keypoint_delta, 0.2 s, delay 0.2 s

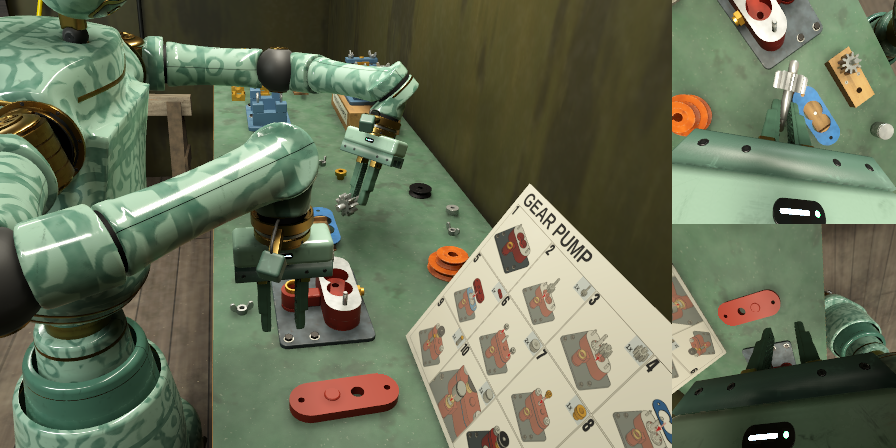R -46 461 560, 0 100 -1, -98 0 -18, 30. L 62 495 957, -26 91 -33, -80 0 61, 11. Base. Camera 607, 2 50 87, 100 -4 0

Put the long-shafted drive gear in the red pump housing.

R500500500 L468454439553521559531521567 B500500500
